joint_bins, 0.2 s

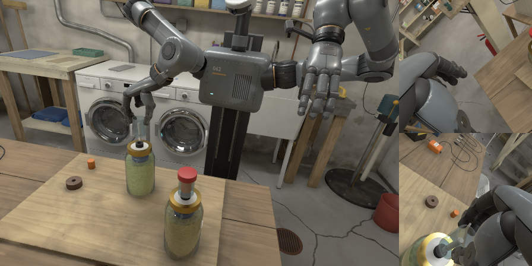R joints 123 56 -111 105 105 -102 150, 558 -197 274, 0 0 -100, 0 -100 0, 28, tips 16 25 123, 26 69 124, 6 69 124, -13 42 57. L joints 88 87 -53 99 -91 85 -145, 545 226 403, 0 0 -100, -100 0 0, 96, tips 17 13 122, 29 -106 123, 6 -107 125, -18 -107 121. Torso joints 613. Base. Camera 1100 114 563, -86 -20 -46, -28 96 9

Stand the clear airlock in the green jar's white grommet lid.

126 122 126 127 125 126 131 35 128 128 128 128 128 128 128 128 128 128 128 128 128 128 128 128 128 128 128 255 128 128 128 128 128 128 128 128 128 128 128 128 128 128 128 128
